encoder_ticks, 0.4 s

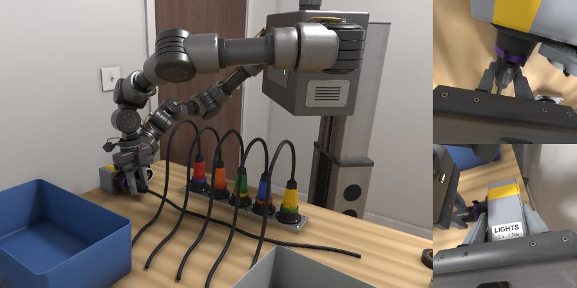R joints 39 21 -54 90 -30 -30 -128, 614 0 64, 55 63 -55, 75 -66 -1, 66. L joints 89 -5 -129 59 -66 23 -66, 559 95 35, -15 14 -98, -68 -73 0, 32. Torso joints 771. Base. Camera 449 1031 496, -12 -94 -33, -99 12 2
2492,2282,1428,3070,1704,1710,591,66,3059,1989,584,2725,1295,2304,1297,32,771,0,0,2048

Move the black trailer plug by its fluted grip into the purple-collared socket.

2493,2276,1423,3061,1682,1749,589,56,3062,1997,604,2741,1313,2280,1320,0,771,0,0,2048
